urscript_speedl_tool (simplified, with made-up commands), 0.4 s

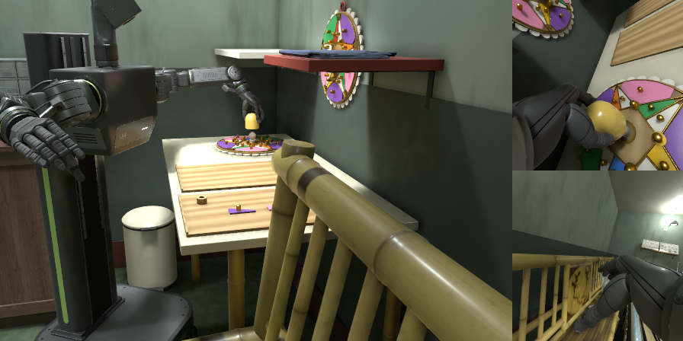R -262 178 609, 69 69 -20, 32 -54 -78, 81, tips 13 -10 103, 18 89 104, 3 90 105, -11 90 102, -24 88 86. L -16 316 1811, 0 100 -1, -86 0 51, 53, tips 13 -9 105, 20 -76 108, 5 -73 105, -8 -36 47, -18 -35 43. Base. Camera 437, 0 29 96, 100 -1 0

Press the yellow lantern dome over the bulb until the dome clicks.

right: speedl(in_tool([0.000, 0.000, 0.000, 0.00, 0.00, 0.00]), a=5)
right: rq_move(0)
right: set_thumb([0.000, 0.000, 0.000])
right: set_index([0.000, 0.000, 0.000])
right: set_middle([0.000, 0.000, 0.000])
right: set_ring([0.000, 0.000, 0.000])
right: set_little([0.000, 0.000, 0.000])
left: speedl(in_tool([0.000, -0.001, 0.013, 0.00, 0.00, 0.00]), a=5)
left: rq_move(134)
left: set_thumb([0.000, 0.000, 0.000])
left: set_index([0.000, 0.000, 0.000])
left: set_middle([0.000, 0.000, 0.000])
left: set_ring([0.000, 0.000, 0.000])
left: set_little([0.000, 0.000, 0.000])
set_base([0.000, 0.000, 0.000])
